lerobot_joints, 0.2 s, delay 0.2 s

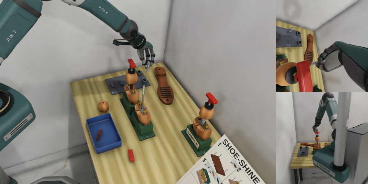R joints 27 41 94 9 -28, 625 -294 1022, -10 -27 -96, 99 -9 -7, 7, tips 15 35 124, 21 56 125, 4 59 125. Torso joints 743. Base. Camera -188 -633 1687, 65 31 -69, 46 -89 4
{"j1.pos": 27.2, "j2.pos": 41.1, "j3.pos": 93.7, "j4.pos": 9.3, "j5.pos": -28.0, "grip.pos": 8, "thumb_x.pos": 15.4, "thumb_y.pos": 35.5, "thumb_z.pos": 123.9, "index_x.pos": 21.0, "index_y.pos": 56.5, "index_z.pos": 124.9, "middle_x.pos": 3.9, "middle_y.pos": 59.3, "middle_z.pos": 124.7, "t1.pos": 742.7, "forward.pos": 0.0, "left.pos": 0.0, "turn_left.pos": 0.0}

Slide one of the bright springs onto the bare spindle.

{"j1.pos": 34.5, "j2.pos": 26.4, "j3.pos": 108.2, "j4.pos": 7.2, "j5.pos": -27.5, "grip.pos": 0, "thumb_x.pos": 15.5, "thumb_y.pos": 40.2, "thumb_z.pos": 122.7, "index_x.pos": 20.4, "index_y.pos": 54.0, "index_z.pos": 124.2, "middle_x.pos": 4.0, "middle_y.pos": 57.5, "middle_z.pos": 123.9, "t1.pos": 742.7, "forward.pos": 0.0, "left.pos": 0.0, "turn_left.pos": 0.0}
